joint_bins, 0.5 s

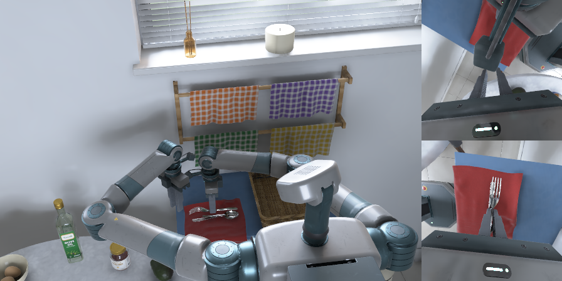R joints 85 -17 -88 55 84 -90 -16, 607 230 50, 0 0 -100, 100 -4 0, 6. L joints 84 60 -75 109 90 -100 -2, 560 370 132, 0 0 -100, -77 -64 0, 26. Torso joints 616. Base. Camera -752 311 1364, 81 -5 -58, -10 -99 -5

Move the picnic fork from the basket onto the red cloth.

125 126 128 124 127 130 131 1 128 128 128 128 128 128 128 52 128 128 128 128
